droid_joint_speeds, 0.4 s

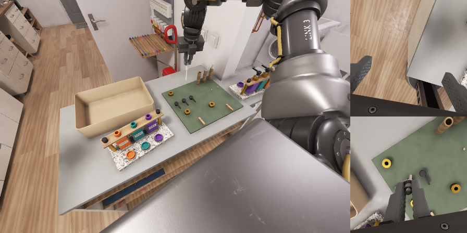R joints 126 46 -125 91 -76 13 -26, 582 -436 258, 20 -9 -98, -39 -92 0, 11. L joints 132 39 -131 100 -72 29 144, 523 357 268, 0 0 -100, 0 -100 0, 110. Torso joints 796. Base. Head -34 53. Camera 112 -42 604, 50 -34 -80, -56 -83 0

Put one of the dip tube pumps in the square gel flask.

[0.09, -0.28, 0.07, 0.59, 0.08, 0.02, 0.89, 1.00, 0.00, 0.00, 0.00, 0.00, 0.00, 0.00, 0.00, 0.00, 0.001, 0.000, 0.000, 0.000, 0.00, 0.00]
